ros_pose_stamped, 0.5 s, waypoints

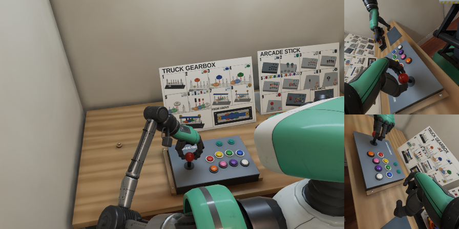R 420 -147 125, 0 1 -100, 76 65 1, 29, tips 16 17 107, 16 77 107, 6 44 75, -10 40 66, -21 39 60. L 432 153 105, 0 0 -100, 2 100 0, 26, tips 15 -27 123, 24 -68 125, 6 -68 125, -10 -43 56, -22 -42 51. Base. Camera -159 308 789, 77 -13 -63, -18 -98 -2
right_pose: {position: {x: 0.4198, y: -0.1471, z: 0.1253}, orientation: {x: 0.419, y: 0.908, z: 0.004, w: 0.001}}
right_gripper: {position: 0.0289}
right_thumb: {thumb_x: 0.0160, thumb_y: 0.0166, thumb_z: 0.1069}
right_index: {index_x: 0.0163, index_y: 0.0773, index_z: 0.1074}
right_middle: {middle_x: 0.0064, middle_y: 0.0437, middle_z: 0.0746}
right_ring: {ring_x: -0.0101, ring_y: 0.0402, ring_z: 0.0660}
right_little: {little_x: -0.0210, little_y: 0.0388, little_z: 0.0600}
left_pose: {position: {x: 0.4324, y: 0.1532, z: 0.1047}, orientation: {x: -0.009, y: -1.000, z: -0.001, w: 0.001}}
left_gripper: {position: 0.0258}
left_thumb: {thumb_x: 0.0153, thumb_y: -0.0272, thumb_z: 0.1234}
left_index: {index_x: 0.0239, index_y: -0.0682, index_z: 0.1249}
left_middle: {middle_x: 0.0059, middle_y: -0.0678, middle_z: 0.1247}
left_ring: {ring_x: -0.0102, ring_y: -0.0432, ring_z: 0.0559}
left_little: {little_x: -0.0221, little_y: -0.0422, little_z: 0.0506}
base: {forward: 0.0000, left: 0.0000, turn_left: 0.000}

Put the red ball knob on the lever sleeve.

right_pose: {position: {x: 0.4201, y: -0.1470, z: 0.1257}, orientation: {x: 0.419, y: 0.908, z: 0.004, w: 0.001}}
right_gripper: {position: 0.0286}
right_thumb: {thumb_x: 0.0152, thumb_y: 0.0169, thumb_z: 0.1069}
right_index: {index_x: 0.0161, index_y: 0.0774, index_z: 0.1072}
right_middle: {middle_x: 0.0057, middle_y: 0.0438, middle_z: 0.0750}
right_ring: {ring_x: -0.0102, ring_y: 0.0403, ring_z: 0.0656}
right_little: {little_x: -0.0206, little_y: 0.0389, little_z: 0.0600}
left_pose: {position: {x: 0.4330, y: 0.1537, z: 0.1034}, orientation: {x: -0.355, y: -0.935, z: 0.000, w: 0.003}}
left_gripper: {position: 0.0109}
left_thumb: {thumb_x: 0.0182, thumb_y: -0.0549, thumb_z: 0.1128}
left_index: {index_x: 0.0217, index_y: -0.0531, index_z: 0.1205}
left_middle: {middle_x: 0.0058, middle_y: -0.0561, middle_z: 0.1206}
left_ring: {ring_x: -0.0104, ring_y: -0.0434, ring_z: 0.0558}
left_little: {little_x: -0.0217, little_y: -0.0422, little_z: 0.0506}
